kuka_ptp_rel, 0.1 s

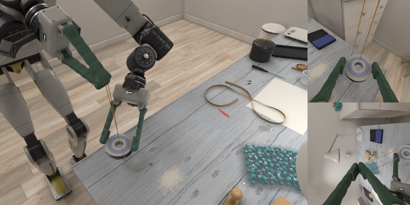R joints 83 1 -56 117 -11 -103 -30, 624 56 340, 87 17 -47, -46 -9 -88, 0. L joints 61 30 -30 108 -60 -26 -123, 613 77 109, 43 -69 -58, -85 -53 1, 75. Torso joints 388. Camera 961 -105 597, -56 50 -67, 67 74 0

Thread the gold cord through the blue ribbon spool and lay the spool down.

R: GRIP(0.1)
L: GRIP(65.6)
